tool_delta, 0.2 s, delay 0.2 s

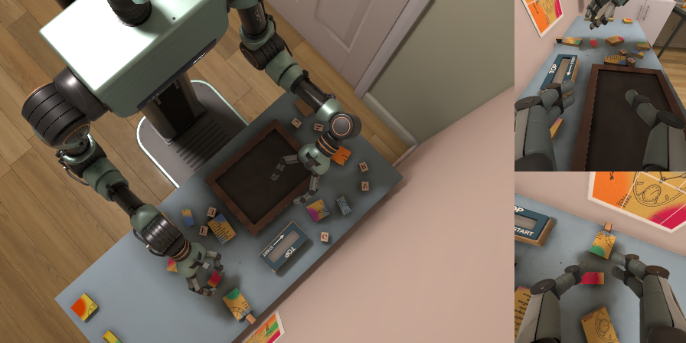R -115 1264 -87, 49 71 -51, -49 -26 -83, 32, tips 0 -25 146, 12 24 147, -12 23 146. L 84 1258 166, -61 50 -61, -71 0 71, 74, tips 0 46 146, 12 -45 147, -12 -45 146. Base. Camera 1361, 0 99 17, 100 0 0

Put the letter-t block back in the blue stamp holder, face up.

R533517571500500500499t500500499i500500499m500500500 L500500500500500500501t500500500i500500500m500500500 B500500500
